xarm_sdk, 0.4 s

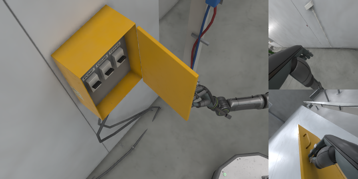R 461 -360 1083, 89 36 28, -3 -56 83, 0, tips 18 49 147, 29 60 149, 7 60 149, -12 49 72, -25 48 65. L 688 496 1150, 0 0 -100, -100 0 0, 114, tips 18 13 147, 25 -124 148, 5 -124 149, -15 -125 145, -33 -123 122. Camera 631 138 2282, 5 -44 -90, -99 7 -9
right.set_servo_cartesian([461.1, -359.5, 1083.3, 71.6, -29.1, 121.3])
right.set_gripper_position(0)
right.move_thumb(18.3, 49.4, 147.1)
right.move_index(28.7, 60.4, 149.1)
right.move_middle(6.8, 60.0, 148.6)
right.move_ring(-12.0, 49.1, 71.7)
right.move_little(-25.4, 48.1, 65.1)
left.set_servo_cartesian([688.4, 495.8, 1149.8, 179.9, 0.1, -90.0])
left.set_gripper_position(850)
left.move_thumb(17.9, 12.6, 147.0)
left.move_index(25.1, -124.1, 148.4)
left.move_middle(4.8, -124.5, 149.1)
left.move_ring(-14.9, -125.3, 144.6)
left.move_little(-33.4, -122.9, 122.4)

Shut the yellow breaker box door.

right.set_servo_cartesian([568.9, -300.8, 1083.2, 77.9, -29.5, 106.4])
right.set_gripper_position(4)
right.move_thumb(18.3, 50.7, 146.1)
right.move_index(27.7, 58.9, 149.1)
right.move_middle(6.7, 60.1, 148.2)
right.move_ring(-12.5, 49.4, 71.4)
right.move_little(-25.3, 47.9, 64.6)
left.set_servo_cartesian([688.6, 496.7, 1149.3, 179.8, 0.0, -90.0])
